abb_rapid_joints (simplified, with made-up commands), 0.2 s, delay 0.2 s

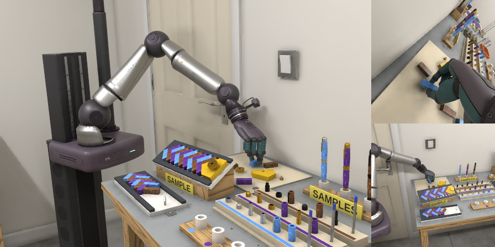R joints -58 46 -46 89 11 27 38, 612 214 888, 0 0 -100, 96 -27 0, 2, tips 15 34 124, 16 59 125, 6 43 71, -10 40 63, -21 39 57. Torso joints 609. Base. Camera 1246 -856 1295, -64 74 -22, 76 65 -4
MoveAbsJ [-58.3,45.9,-45.8,89.2,11.2,27.2,37.8], v10, fine, tool0;
g_MoveTo 2.4;
Set_thumb [15.1,33.7,124.2];
Set_index [16.3,58.6,125.4];
Set_middle [6.4,43.5,71.0];
Set_ring [-9.6,40.0,62.6];
Set_little [-20.8,39.0,56.8];
Set_torso [609.2];
Set_base [0.0,0.0,0.0];

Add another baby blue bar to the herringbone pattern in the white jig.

MoveAbsJ [-54.5,33.7,-44.7,93.5,8.0,28.5,27.1], v300, fine, tool0;
g_MoveTo 0.0;
Set_thumb [16.1,46.6,120.2];
Set_index [18.0,46.8,121.2];
Set_middle [6.4,43.5,67.0];
Set_ring [-9.6,40.1,58.6];
Set_little [-20.8,39.8,53.3];
Set_base [-0.1,-0.2,0.0];
